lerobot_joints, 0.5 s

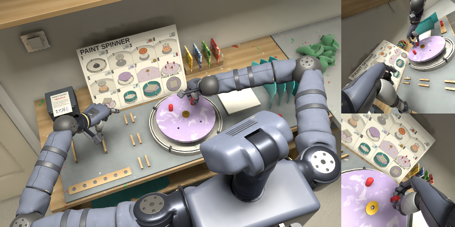R joints 98 28 -109 103 55 -65 86, 577 -61 107, -1 2 -100, 100 3 -1, 10, tips 15 34 124, 24 59 125, 6 59 125, -11 43 56, -22 42 51. L joints 65 78 -64 109 108 -46 -29, 517 287 179, 16 -19 -97, -63 74 -25, 72, tips 15 13 123, 16 -105 124, 6 -43 74, -10 -40 67, -21 -39 60. Torso joints 675. Base. Camera -208 246 1199, 56 -15 -82, -30 -95 -3
{"right_j1.pos": 97.7, "right_j2.pos": 27.8, "right_j3.pos": -109.0, "right_j4.pos": 102.6, "right_j5.pos": 55.4, "right_j6.pos": -64.8, "right_j7.pos": 85.6, "right_grip.pos": 10, "right_thumb_x.pos": 14.9, "right_thumb_y.pos": 34.1, "right_thumb_z.pos": 124.2, "right_index_x.pos": 24.3, "right_index_y.pos": 59.3, "right_index_z.pos": 125.1, "right_middle_x.pos": 6.4, "right_middle_y.pos": 58.7, "right_middle_z.pos": 124.6, "right_ring_x.pos": -10.5, "right_ring_y.pos": 43.3, "right_ring_z.pos": 55.6, "right_little_x.pos": -22.0, "right_little_y.pos": 42.2, "right_little_z.pos": 51.0, "left_j1.pos": 65.1, "left_j2.pos": 78.0, "left_j3.pos": -63.9, "left_j4.pos": 108.6, "left_j5.pos": 107.8, "left_j6.pos": -45.8, "left_j7.pos": -28.9, "left_grip.pos": 75, "left_thumb_x.pos": 15.5, "left_thumb_y.pos": 12.7, "left_thumb_z.pos": 122.9, "left_index_x.pos": 15.6, "left_index_y.pos": -105.5, "left_index_z.pos": 123.8, "left_middle_x.pos": 6.0, "left_middle_y.pos": -43.1, "left_middle_z.pos": 74.1, "left_ring_x.pos": -10.2, "left_ring_y.pos": -40.2, "left_ring_z.pos": 66.7, "left_little_x.pos": -21.3, "left_little_y.pos": -38.7, "left_little_z.pos": 59.7, "t1.pos": 675.2, "forward.pos": 0.0, "left.pos": 0.0, "turn_left.pos": 0.0}

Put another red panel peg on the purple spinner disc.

{"right_j1.pos": 97.8, "right_j2.pos": 27.8, "right_j3.pos": -108.9, "right_j4.pos": 102.6, "right_j5.pos": 55.6, "right_j6.pos": -64.9, "right_j7.pos": 85.5, "right_grip.pos": 17, "right_thumb_x.pos": 14.7, "right_thumb_y.pos": 30.4, "right_thumb_z.pos": 124.5, "right_index_x.pos": 24.5, "right_index_y.pos": 63.5, "right_index_z.pos": 125.5, "right_middle_x.pos": 6.5, "right_middle_y.pos": 62.8, "right_middle_z.pos": 125.0, "right_ring_x.pos": -10.3, "right_ring_y.pos": 42.9, "right_ring_z.pos": 55.6, "right_little_x.pos": -21.4, "right_little_y.pos": 41.4, "right_little_z.pos": 51.4, "left_j1.pos": 65.1, "left_j2.pos": 78.0, "left_j3.pos": -63.9, "left_j4.pos": 108.6, "left_j5.pos": 107.8, "left_j6.pos": -45.8, "left_j7.pos": -28.9, "left_grip.pos": 75, "left_thumb_x.pos": 15.5, "left_thumb_y.pos": 12.6, "left_thumb_z.pos": 122.9, "left_index_x.pos": 15.7, "left_index_y.pos": -105.3, "left_index_z.pos": 123.9, "left_middle_x.pos": 6.0, "left_middle_y.pos": -43.1, "left_middle_z.pos": 74.0, "left_ring_x.pos": -10.2, "left_ring_y.pos": -40.2, "left_ring_z.pos": 66.5, "left_little_x.pos": -20.7, "left_little_y.pos": -38.1, "left_little_z.pos": 60.4, "t1.pos": 675.2, "forward.pos": 0.0, "left.pos": 0.0, "turn_left.pos": 0.0}
